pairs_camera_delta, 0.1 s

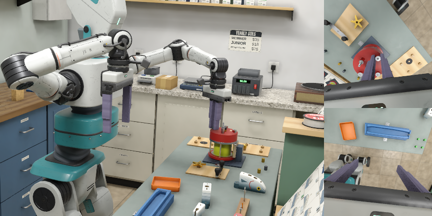R -140 48 1409, -5 97 23, -33 20 -92, 128. L 220 76 1923, -5 97 23, -59 -22 78, 17. Base. Camera 654, 5 -97 -23

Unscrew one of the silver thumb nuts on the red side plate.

R: position x=+0 y=+0 z=+0 | L: position x=+0 y=+0 z=+0 rotation rx=+1.5 ry=-27.7 rz=-6.7 grip=-8 | base forward=+0 left=+0 turn_left=+0.0
